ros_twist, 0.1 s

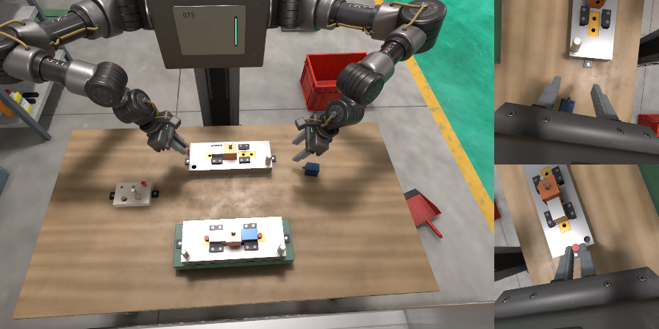R 450 -104 116, 7 48 -88, 99 -14 0, 12. L 479 252 123, -6 -40 -91, -99 15 0, 54. Camera 926 38 836, -49 7 -87, 7 100 3

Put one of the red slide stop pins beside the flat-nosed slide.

right_twist: {linear: {x: -0.041, y: 0.175, z: -0.054}, angular: {x: 0.06, y: 0.03, z: 0.27}}
right_gripper: {position: 0.000}
left_twist: {linear: {x: 0.030, y: 0.206, z: -0.075}, angular: {x: 0.12, y: -0.02, z: -0.14}}
left_gripper: {position: 0.054}
